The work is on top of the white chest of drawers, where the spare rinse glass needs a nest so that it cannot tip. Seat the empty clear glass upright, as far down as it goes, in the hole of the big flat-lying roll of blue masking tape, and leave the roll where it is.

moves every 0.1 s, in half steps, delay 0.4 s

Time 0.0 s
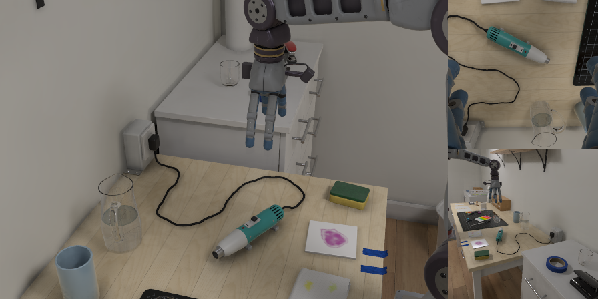C530 R521625505500600500471500404126t518426647i518574647m482574647r482426647e589548441

hold
B500498500
B500491500
B500482500
B500472500
B500464499
B500456499
B500449499
B500442500
B500437499
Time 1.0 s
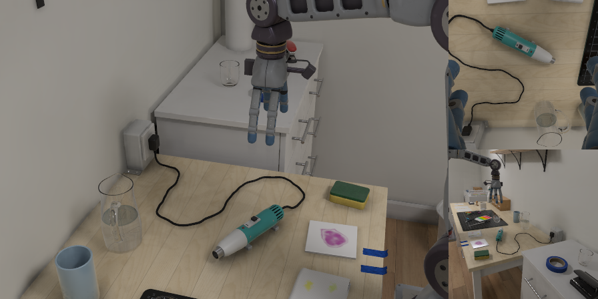C530 R522625510500600500471500404126t518426647i518574647m482574647r482426647e590548447

B500433499
B500430499
B500427499
B500426499
B500427499
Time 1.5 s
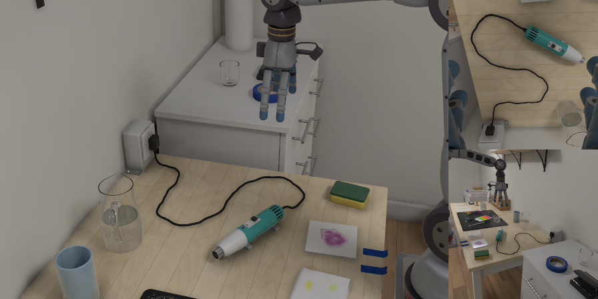C530 R531625538500600500471500404126t518426647i518574647m482574647r482426647e598548474

B500430499
B500432499
B500436499
B500441499
B501447500
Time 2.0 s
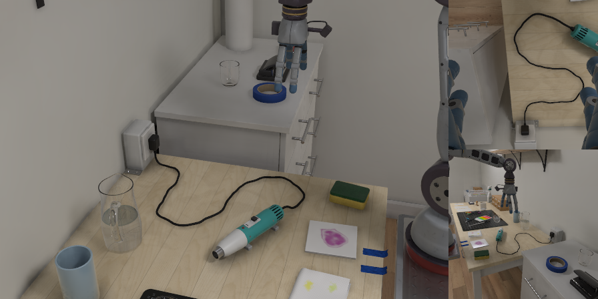C530 R542625575500600500470500405126t518426647i518574647m482574647r482426647e609548510

B501454500
B500462500
B500470499
B500479499
B500488500
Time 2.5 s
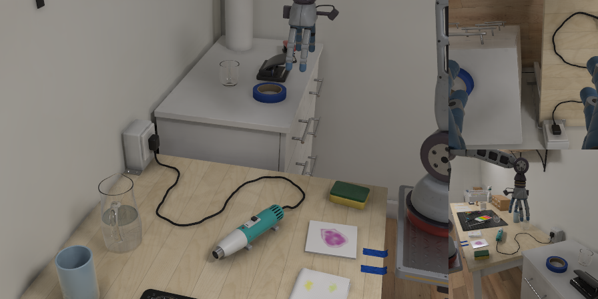C530 R551625604500600499470500405126t518426647i518574647m482574647r482426647e619548542

hold
hold
hold
hold
hold
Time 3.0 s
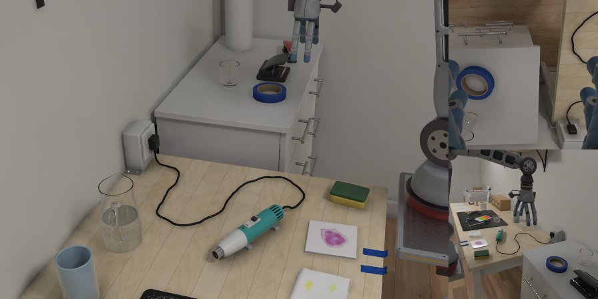C530 R556624620500600499470499405126t518426647i518574647m482574647r482426647e623548556

R485502518501504504500t500503500i500497500m500497500r500503500
R469504539505510507500t500506500i500494500m500494500r500506500
R454508561505516509500t500509500i500491500m500491500r500509500
R443508573508518512500t500511500i500490500m500490500r500510500
R435510585508518512500t500509500i500490500m500490500r500510500
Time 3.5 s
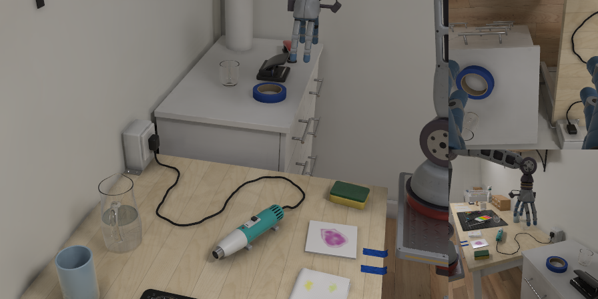C530 R555624620500600500470500405126t518426647i518574647m482574647r482426647e623548555

R432508588509520514500t500507500i500496500m500496500r500504500
R428512591509520514500i500496500m500496500r500504500
R428510589509520514500t500502501i500488501m500488501r500512501
R428512589509520514500t500495500i500500499m500500499r500500499
R428512589509520514500t500498499i500501499m500501499r500499499
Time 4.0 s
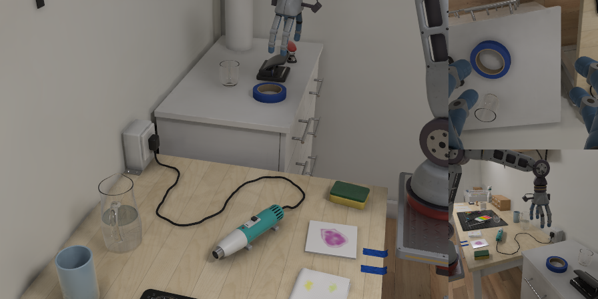C530 R541626638491599506456502410104t518440647i518560647m482560647r482440647e613552566

R430520589509518514500t500501499
R431530586509518514500
R435546580510520516500
R440560575509520514500
R449568560508516512500
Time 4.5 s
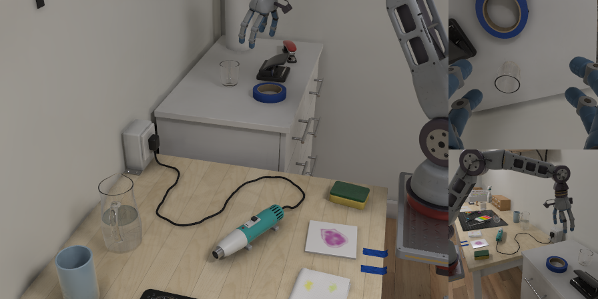C530 R522629662482597515441502420101t518440647i518557647m482557647r482443647e599562582

R461572546508512510500
R474560528506508506500
R483548519
R492526507
R497510503
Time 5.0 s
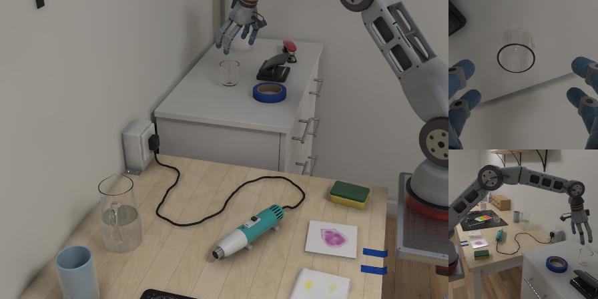C530 R507643681475594525428500430099t518443646i518558646m482558646r482442646e587576596

R500500500
hold
hold
hold
R504516505t500506500i500496500m500496500r500504500
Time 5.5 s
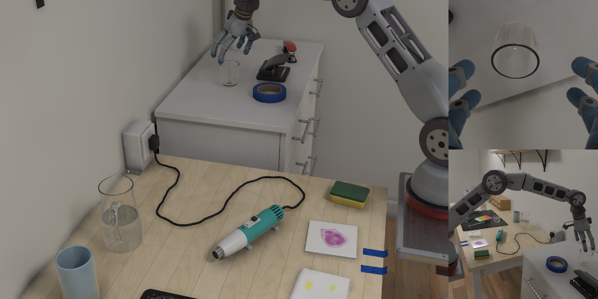C530 R504651685474593528427500432099t518443646i518558646m482558646r482442646e583581599

R506532511t500507500i500494500m500494500r500506500
R505548515i500494500m500494500r500506500
R502552516498502501500t500502500i500495500m500495500r500505500
R495550515
R491542512
R491532510t500497500i500498500m500498500r500502500
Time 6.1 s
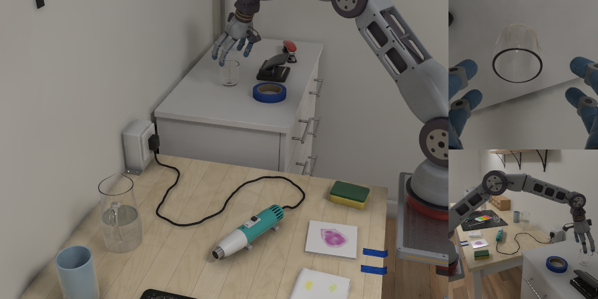C530 R505655686475593528427500432092t518447647i518555646m482555646r482445646e583582600

R494524506t500504500i500490500m500490500r500510500
R497512503t500499500i500499500m500499500r500501500
Rt500501500
Rt500501500
R500500500t500501500
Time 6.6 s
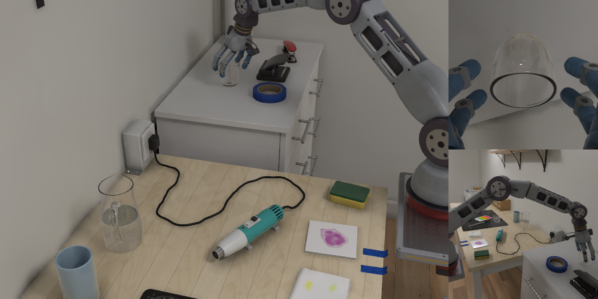C530 R504666689475593527426499433085t518449647i518550646m482550646r482450646e581587604

Rt500502500i500497500m500497500r500503500
Rt500505500i500493500m500493500r500507500
Rt500508500i500490500m500490500r500510500
Rt500511500i500489500m500489500r500511500
Rt500509500i500488500m500488500r500512500
Rt500509500i500489500m500489500r500511500
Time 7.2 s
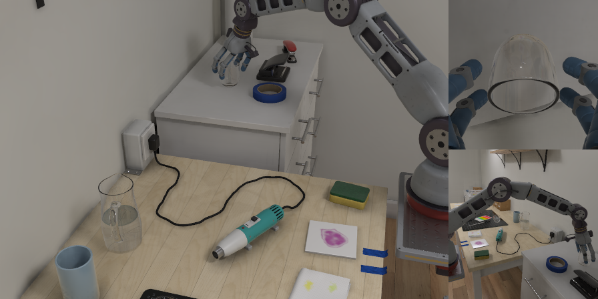C530 R503668690474593527426499433082t518450647i518548646m482548646r482452646e580588604

Rt500509500i500501500m500495500r500500501
Rt500503499i500495499r500505499
Rt500508498i500486497m500488497r500514497
Rt500513497i500477495m500479495r500522495
R500498500i500477495m500478495
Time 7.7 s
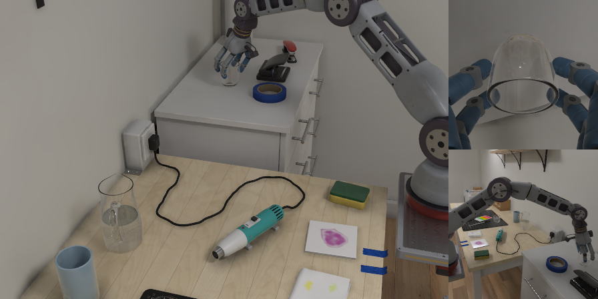C530 R503668690474593527426499433058t518462647i518536647m482535646r482464647e580588604

R500484500m500480496
R500466500502502499500i500479496
R503446497
R512434492500502500500
R536434476500504500500
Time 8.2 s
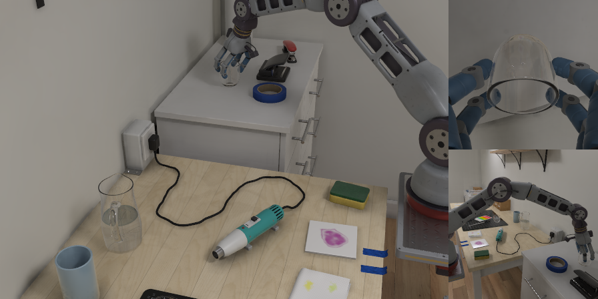C530 R503668690475593527426499433056t519463646i518535646m482534646r482465646e580588604

R560448460
R577470447500502500500
R584490443500502500500
R585498442
R584500443499504498500
